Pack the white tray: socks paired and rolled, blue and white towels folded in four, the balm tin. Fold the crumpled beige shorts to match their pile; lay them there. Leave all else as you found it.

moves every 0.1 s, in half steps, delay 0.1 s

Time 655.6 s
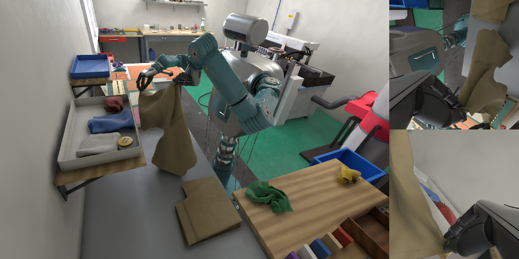C537 R431618498465586464446450432000t514537625i521549625m505552626e484604599 L487573427425542551435436458000t516465625i521450625m505453626e556582379

hold
hold
hold
hold
hold
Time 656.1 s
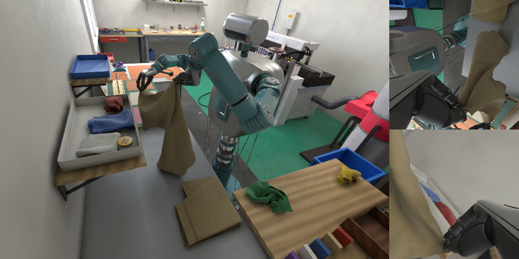C537 R431618498465586464446450432000t514537625i521549625m505552626e484604599 L487573427425542551435436458000t516465625i521450625m505453626e556582379

hold
hold
hold
hold
hold
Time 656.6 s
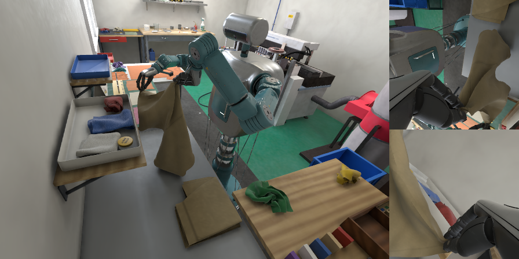C537 R431618498465586464446450432000t514537625i521549625m505552626e484604599 L487573427425542551435436458000t516465625i521450625m505453626e556582379

R500498500 L500502500
Re497504499 L500506500e487520506
Re496508501 L500514500e479536509
Re494512499 L500520500e478542510
Re492514498 L500524500e481544508
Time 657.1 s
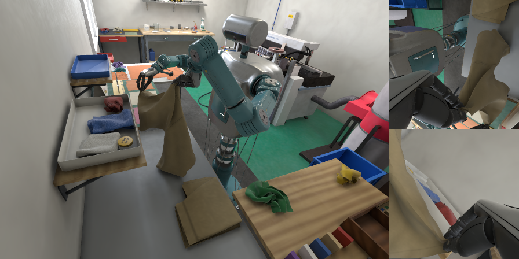C537 R431618498465586464446450432000t514537625i521549625m505552626e484606599 L487576427425542551435436458000t516465625i521450625m505453626e553588380

Re492518498 L500530500e480546506
R501498502e489522498 L500534500e480550506
R500496500e488524496 L499536498e482552505
Re487526494 L500540500e482554505
Re487524494 L500542500e483554504
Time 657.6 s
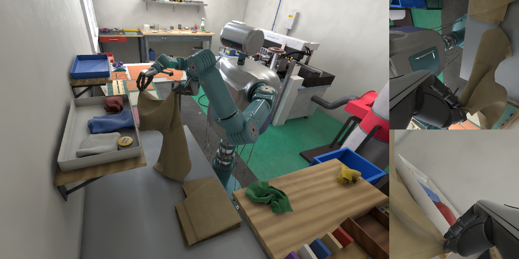C537 R431618498465586464446450432000t514537625i521549625m505552626e481610598 L487585427425542551435436458000t516465625i521450625m505453626e549599381

Re487524494 L500542500e483554504
Re487524494 L500542500e483552504
Re487524494 L500540500e485550503
R500500500e486524493 L500538500e484548501
Re486526493 L501534502e482544502
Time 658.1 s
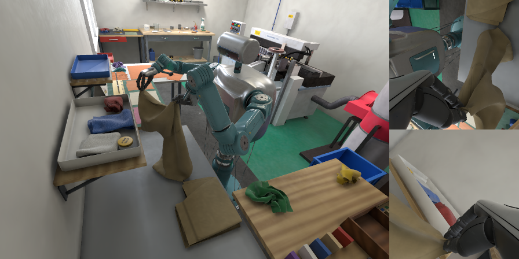C537 R431618498465586464446450432000t514537625i521549625m505552626e477618596 L487597427425542551435436458000t516465625i521450625m505453626e544616382

Re486524493 L501528502e482538502
R498500501e489518495 L500522500e487532502
Re492512496 L502518499e489526502
L503512501e491520504
Le493512504
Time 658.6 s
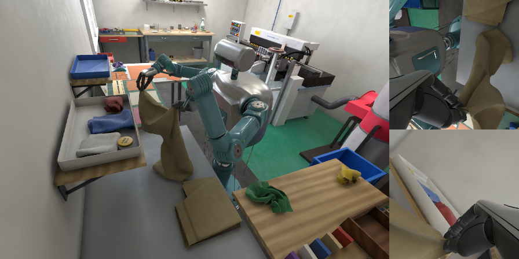C537 R431618498465586464446450432000t514537625i521549625m505552626e475622595 L487603427425542551436436458000t516465625i521450625m505453626e540624382

R500502500
hold
hold
L500502500
hold
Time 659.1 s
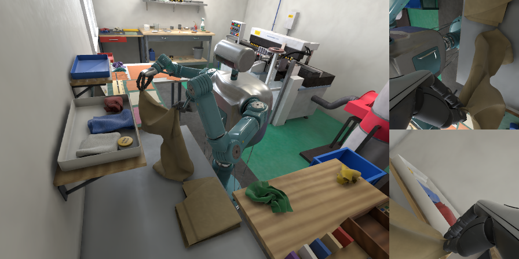C537 R431618498465586464446450432000t514537625i521549625m505552626e475622595 L487603427425542551435436458000t516465625i521450625m505453626e540625383

hold
R501494502 L502502499
R504488502498502501500 L502504496e511496491
R505482504 L503506493e517496486
R506478506498502504500 L503506493e518498488
